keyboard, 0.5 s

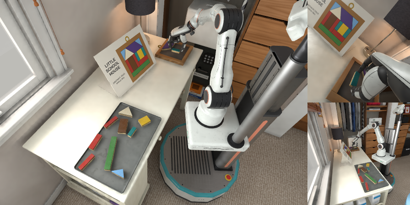R 190 896 1199, 3 100 -3, -91 4 42, 34, tips 22 29 177, 22 105 178, 9 64 89, -15 61 79, -31 59 73. Base. Camera 1760, 2 79 61, 100 -3 0

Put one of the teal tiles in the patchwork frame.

> d38 f4 w78 i1 j1 x15
